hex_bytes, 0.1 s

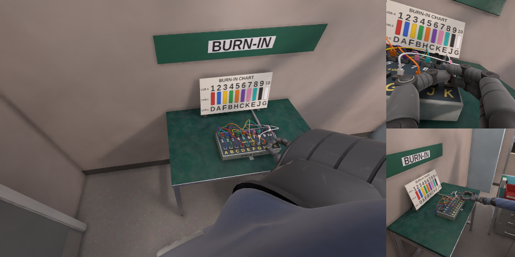R 502 871 634, -7 3 100, 98 -16 7, 0, tips 0 -12 158, 15 1 158, -15 13 162. Base. Head -35 50. Camera 955, 0 77 64, 100 0 0

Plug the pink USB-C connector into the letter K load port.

8037F97FD8007FF7E3FFF800800800800800800800800800800800800800800
